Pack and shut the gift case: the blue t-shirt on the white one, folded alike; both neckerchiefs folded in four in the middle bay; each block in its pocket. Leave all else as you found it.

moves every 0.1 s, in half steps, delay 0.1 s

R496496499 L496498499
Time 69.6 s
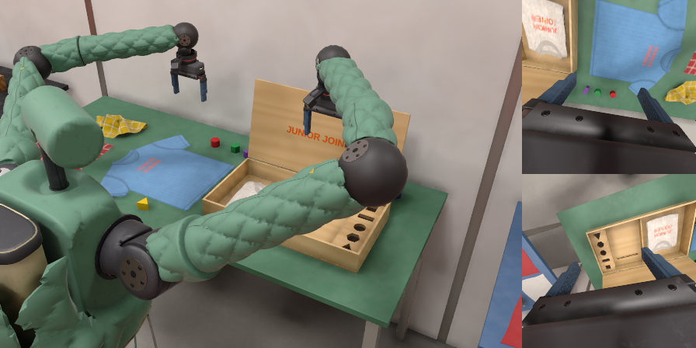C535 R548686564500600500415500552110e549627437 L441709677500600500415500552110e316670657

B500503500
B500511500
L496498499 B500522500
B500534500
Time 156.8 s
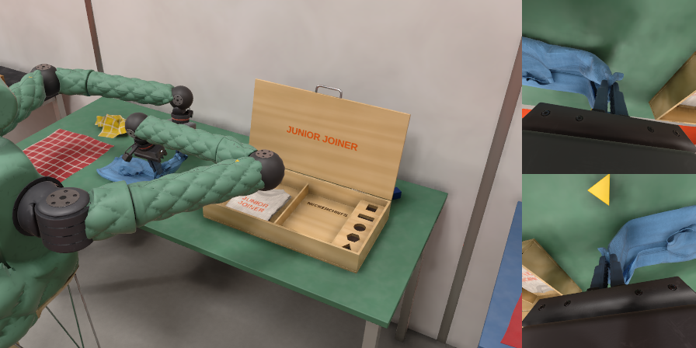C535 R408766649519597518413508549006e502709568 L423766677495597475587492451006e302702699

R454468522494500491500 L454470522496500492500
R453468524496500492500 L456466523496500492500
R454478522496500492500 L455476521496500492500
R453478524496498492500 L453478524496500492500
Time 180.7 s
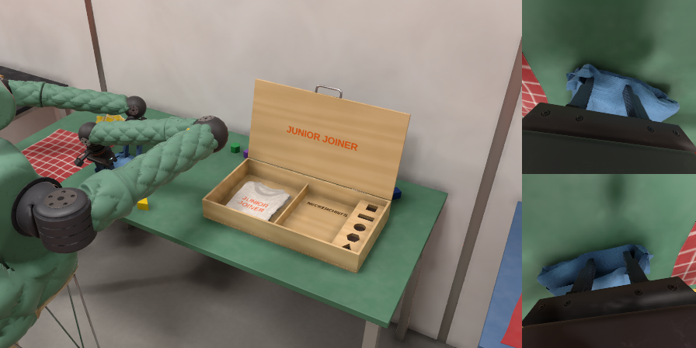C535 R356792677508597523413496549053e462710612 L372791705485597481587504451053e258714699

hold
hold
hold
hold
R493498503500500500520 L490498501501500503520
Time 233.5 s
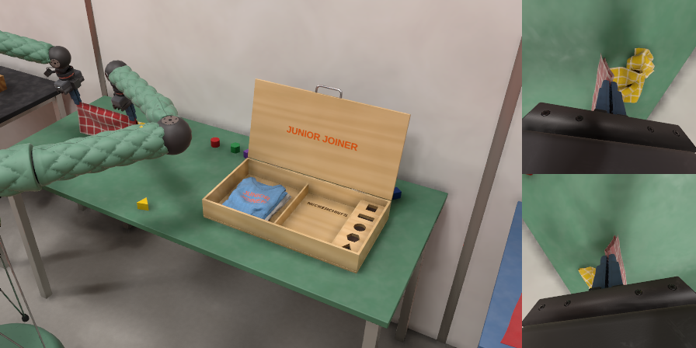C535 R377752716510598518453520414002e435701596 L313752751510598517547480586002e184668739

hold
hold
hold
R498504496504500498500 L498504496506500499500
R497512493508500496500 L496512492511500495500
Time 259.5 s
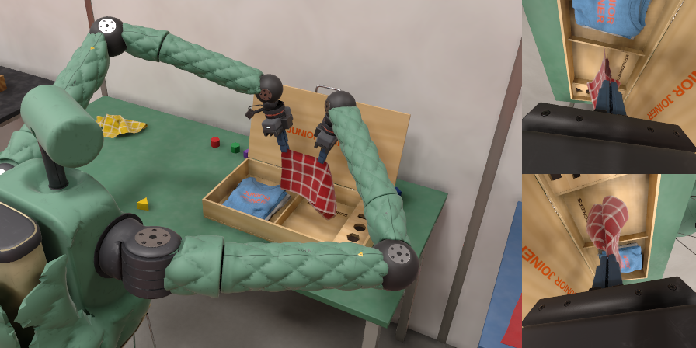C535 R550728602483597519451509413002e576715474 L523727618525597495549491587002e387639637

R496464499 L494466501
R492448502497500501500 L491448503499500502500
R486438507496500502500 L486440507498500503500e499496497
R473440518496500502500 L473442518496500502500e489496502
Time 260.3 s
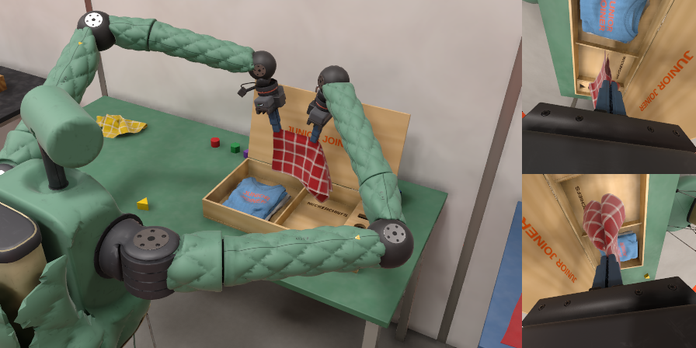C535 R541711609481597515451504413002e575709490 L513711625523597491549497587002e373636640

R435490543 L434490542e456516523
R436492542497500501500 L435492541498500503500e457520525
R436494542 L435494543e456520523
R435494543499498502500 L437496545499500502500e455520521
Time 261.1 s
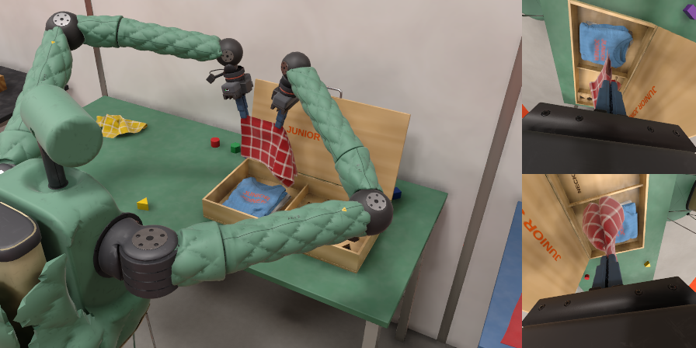C535 R514710629479597512451500413002e567706516 L486710644521597488549500587002e346639647

R437506545 L435506543e456526516
R437508545 L435508543e456526516
R438510543 L437510545e457528515
R444508537 L443510539e465526513
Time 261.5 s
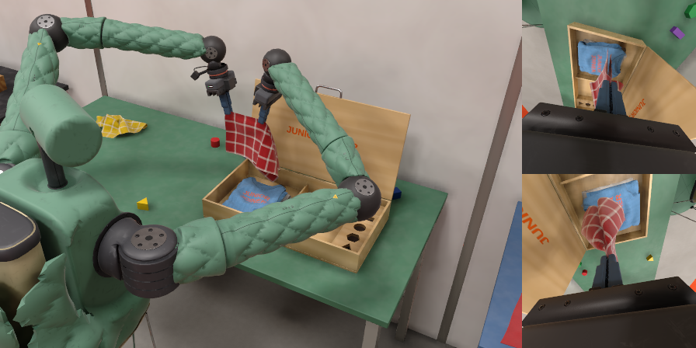C535 R499713640479597512451500413002e562706529 L471713655521597489549499587002e334643649

R452508533 L450510532e473524511
R463506523 L463506523e483520511
R474506514 L476504515e494518508
R487500506 L488500507
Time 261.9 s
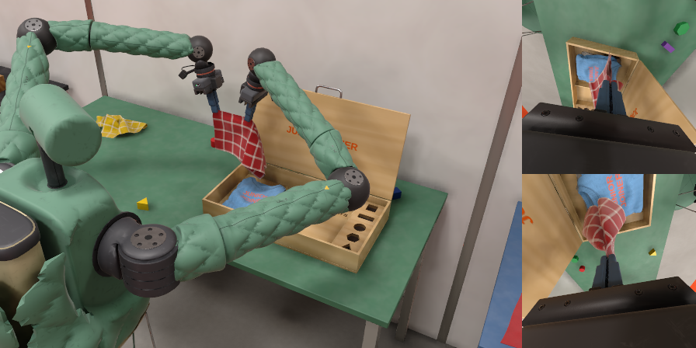C535 R490715646479597512451500413002e558706536 L463715661521597488549500587002e326645650

hold
R502496497
hold
hold
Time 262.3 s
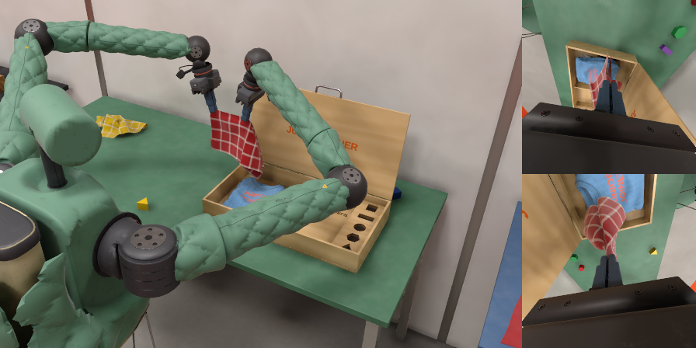C535 R490715646479597512451500413002e558706536 L462715662521597489549500587002e326646650

hold
R501496496
L501496496
hold
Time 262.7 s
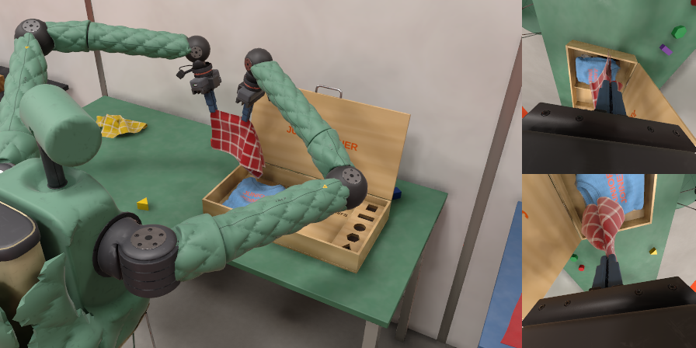C535 R490715646479597512451500413002e558706536 L462715662521597488549500587002e326646650

hold
hold
hold
hold
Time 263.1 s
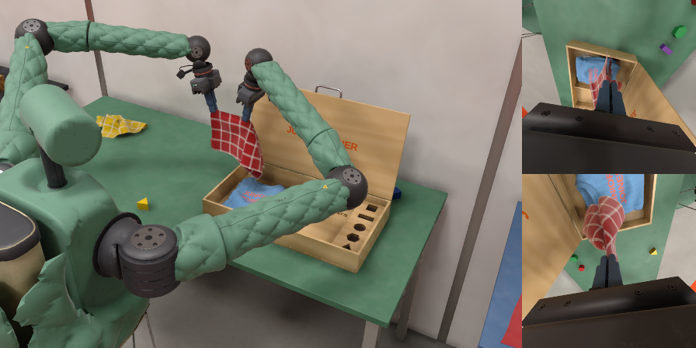C535 R490715646479597512451500413002e558706536 L463715661521597489549500587002e326646650

B500501500
B500507500
B500517500
B500528500
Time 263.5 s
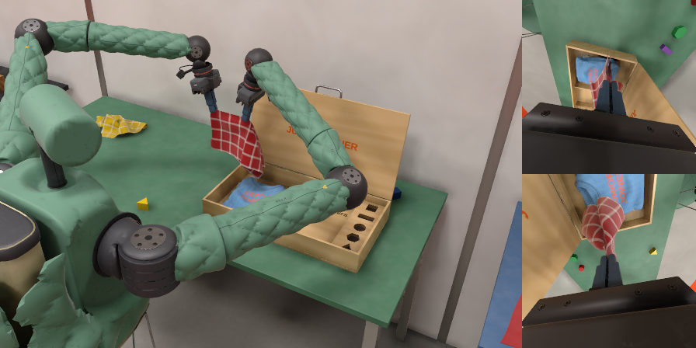C535 R489715647479597512451500413002e555706538 L462715662521597489549500587002e323646652

B500537500
R492496502 B500545500
L494498501 B500550500
B500555501
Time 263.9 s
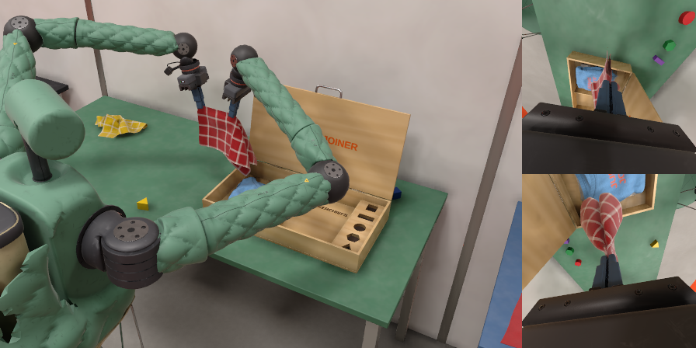C535 R471715658479597512451500413002e539706548 L444715673521597488549500587002e307646662

B500558501
B500558501
B500556501
B500553501
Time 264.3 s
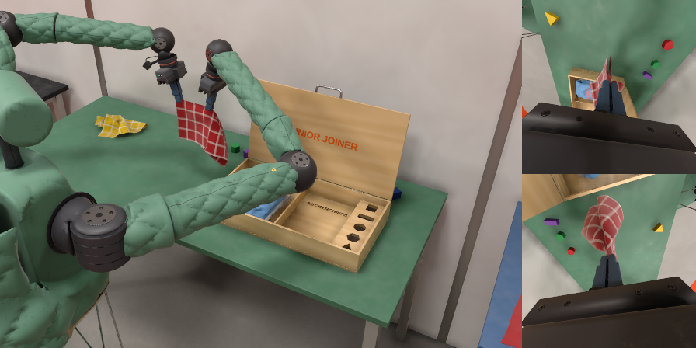C535 R453715669479597512451500413002e518706560 L425715685521597488549500587002e286646674

B500549501
B500540500
B500533501
B500524500
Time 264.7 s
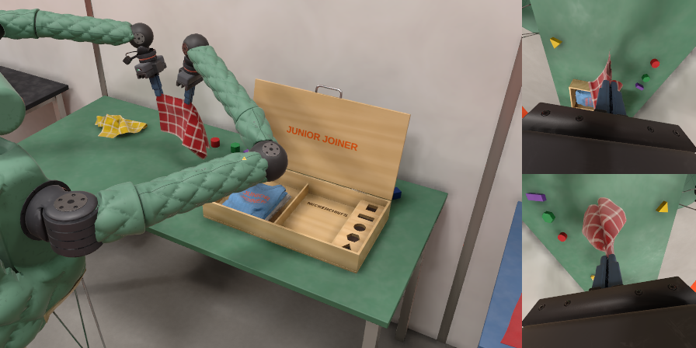C535 R436715680479597512451500413002e503706570 L408715695522597488549500587002e271646684

B500513500
hold
hold
hold
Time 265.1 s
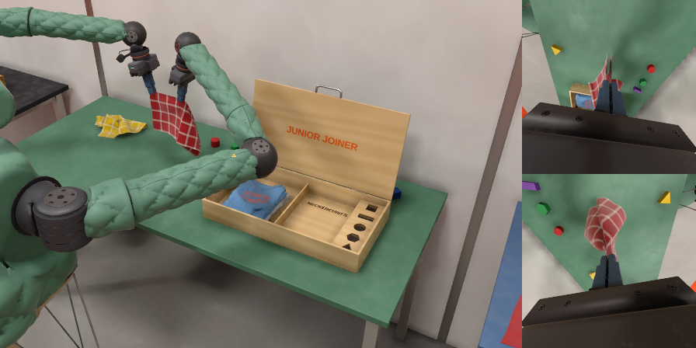C535 R432715682479597512451500413002e500706572 L404715697521597489549500587002e268645686

hold
hold
hold
hold
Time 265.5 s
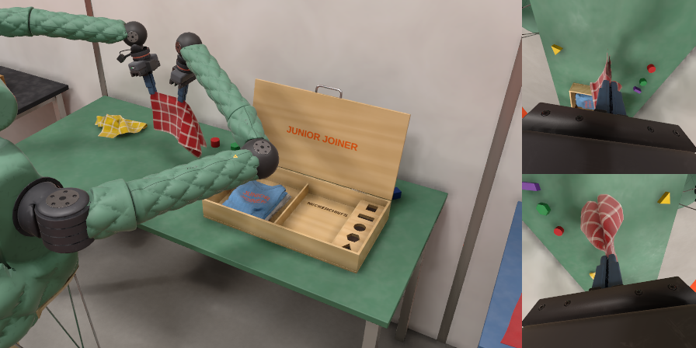C535 R432715682479597512451500413002e500706572 L404715697521597489549500587002e267646686

hold
hold
hold
hold
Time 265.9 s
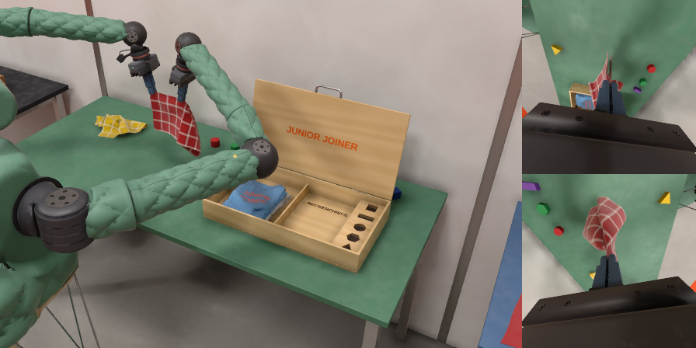C535 R432715682479597512451500413002e500706572 L404715697521597489549500587002e267646686

hold
hold
hold
hold
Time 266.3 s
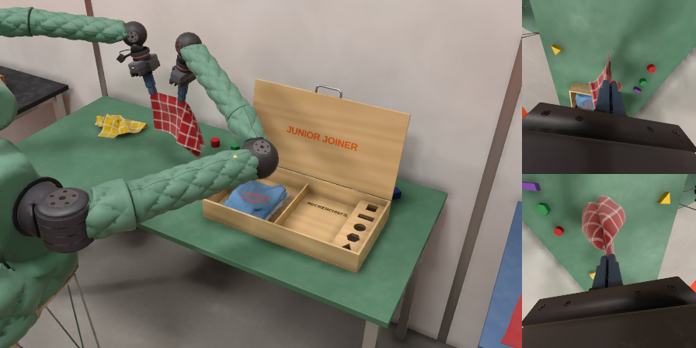C535 R432715682479597512451500413002e500706572 L404715697521597489549500587002e267646686

hold
hold
hold
hold
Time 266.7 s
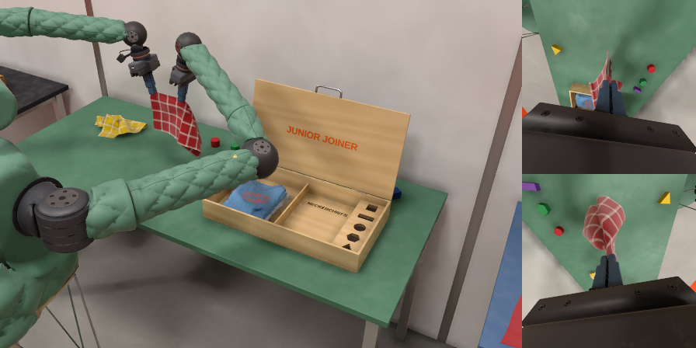C535 R432715682479597512451500413002e500706572 L404715697521597489549500587002e267646686

hold
hold
hold
R499506490 L499506490
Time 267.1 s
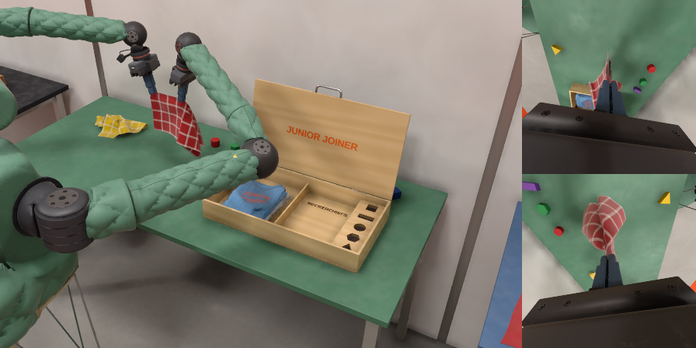C535 R432715682479597512451500413002e500706572 L404715697521597489549500587002e267646686

R499518483 L500516481
R499530476 L500528474
R500536471 L498536470e515516510
R497544469 L494546470e515518510
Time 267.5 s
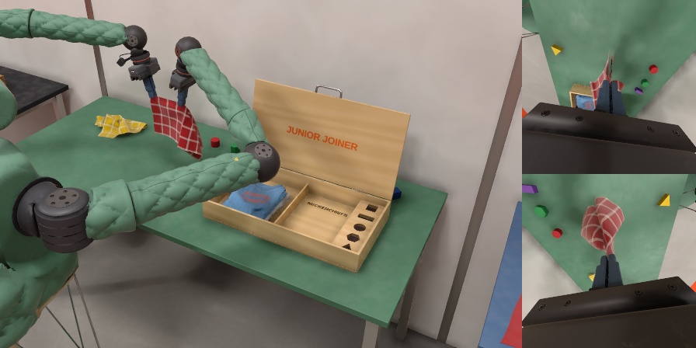C535 R432720678479597512451500413002e502710568 L404720694521597489549500587002e268647686

R492550468 L489550469e511522512
R485554476 L485552476e507524512
R479550484 L479550484e501526513
R471548493 L468550493e491532513
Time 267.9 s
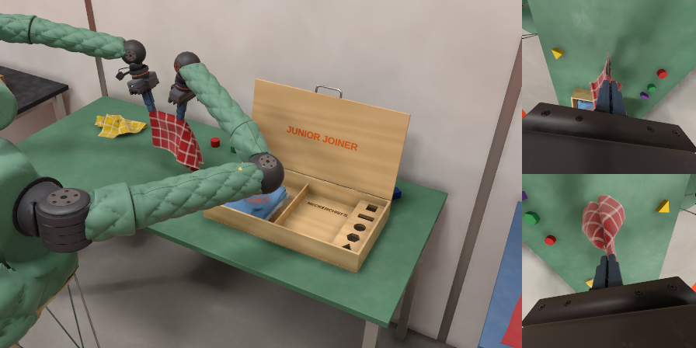C535 R429733673479597512451500413002e504716564 L402733688521597489549499587002e266650687

R463544502 L463546502e482532512
R457540510 L457540510e479530510
R454536515 L454536515e475530510
R453530520 L453530520e473530508
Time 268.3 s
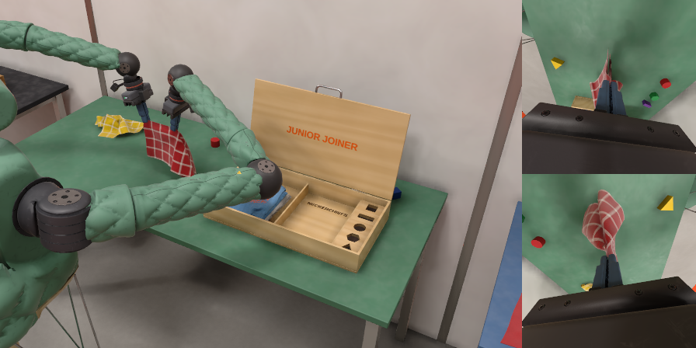C535 R421742675479597512451500413002e501721568 L393742690521597489549500587002e259655689

R452526521 L451524523e470530506
R450524525 L449522526e468530505
R452520526 L449522526e468530505
R452522526 L452524526e471528505
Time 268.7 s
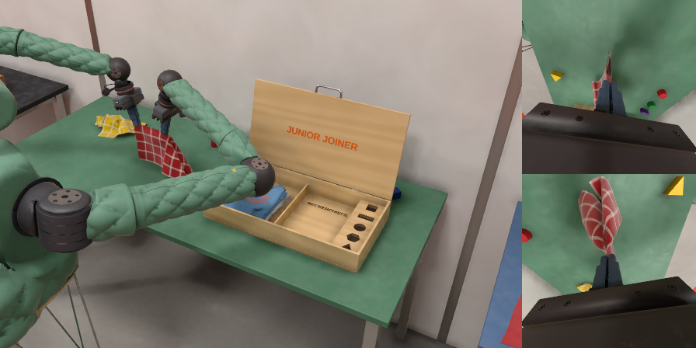C535 R411748680479597512451500413002e496724576 L384747695521597488549500587002e249660688

R453524524 L453524524e473528504
R454528522 L454526522e474528502
R455528521 L455528521
R457532522 L455532521e468556508
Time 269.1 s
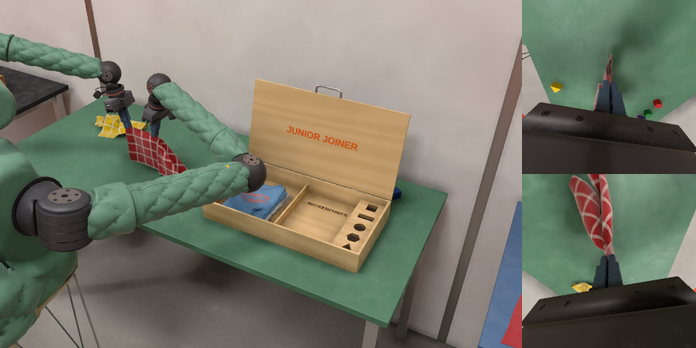C535 R400755686479597511451500413002e490727584 L372755701521597488549500587002e240665688

R458530520 L457530522e467562510
R458532520 L457534522e475548505
R458534520 L457534522e480532501
R458534520 L458534520e481526500
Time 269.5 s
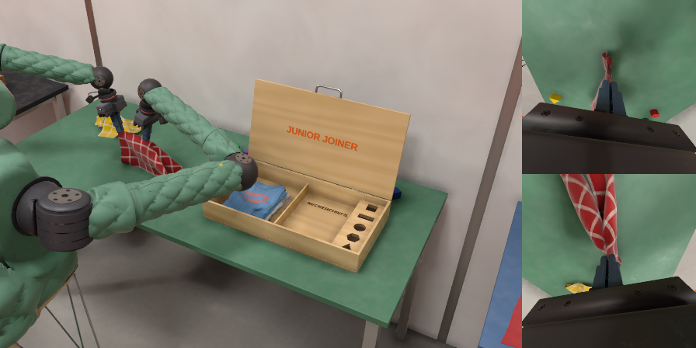C535 R391761690479597511451500413002e483731591 L364762706521597488549500587002e231674687

R460534521 L460532521
R461536522 L460534521
R461536522 L461538522
R461536522 L461538522e482548502
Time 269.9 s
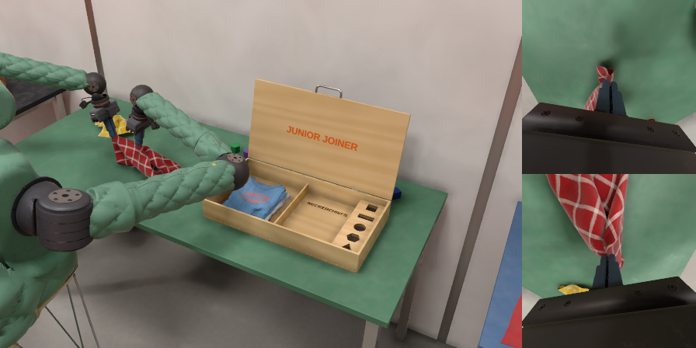C535 R382770696479597511452500413002e476735597 L355770711521597488549500587002e225680686

R462536521 L462536521e480550501
R466534518 L465534520e487540501
R473530516 L473528516
R482522509 L479520510
